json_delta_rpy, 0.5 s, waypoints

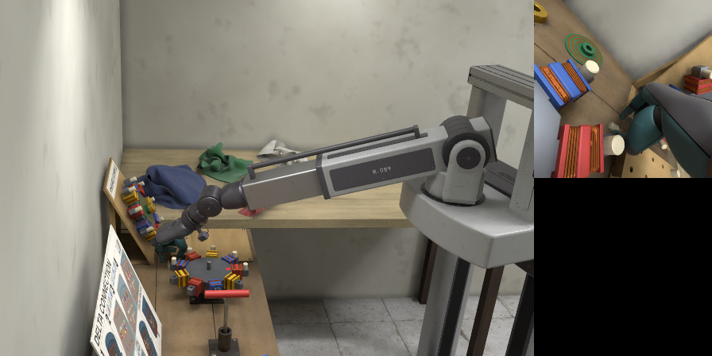R 685 -369 23, -6 -18 -98, 93 -36 0, 7, tips 15 29 122, 15 66 123, 6 36 86, -9 31 78, -18 32 70. Base. Camera 1131 1182 986, -39 -83 -40, -91 40 7

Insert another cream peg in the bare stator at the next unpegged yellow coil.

{"arm": {"position": {"x": -0.2, "y": -1.4, "z": -0.1}, "rotation": {"roll": -1.1, "pitch": 0.9, "yaw": 7.2}, "grip": 0.07, "thumb": {"thumb_x": -0.1, "thumb_y": 0.2, "thumb_z": 0.0}, "index": {"index_x": 0.3, "index_y": 0.2, "index_z": 0.2}, "middle": {"middle_x": 0.0, "middle_y": 0.3, "middle_z": 0.6}, "ring": {"ring_x": 0.0, "ring_y": -0.1, "ring_z": -0.4}, "little": {"little_x": 0.3, "little_y": 0.4, "little_z": 0.9}}, "base": {"forward": -0.1, "left": 0.2, "turn_left": 0.0}}
